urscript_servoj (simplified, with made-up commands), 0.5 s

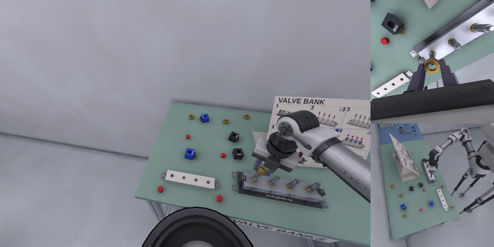R joints 100 100 -86 130 -80 86 -129, 542 -202 126, 0 0 -100, -34 -94 0, 31. Torso joints 672. Base. Camera 249 15 614, 68 13 -72, 19 -98 0
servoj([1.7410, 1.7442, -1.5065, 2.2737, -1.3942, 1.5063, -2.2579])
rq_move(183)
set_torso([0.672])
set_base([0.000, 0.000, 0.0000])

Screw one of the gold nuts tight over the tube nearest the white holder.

servoj([1.7428, 1.7140, -1.5743, 2.2938, -1.4627, 1.4721, -2.2448])
rq_move(208)
set_base([0.000, 0.000, 0.0001])
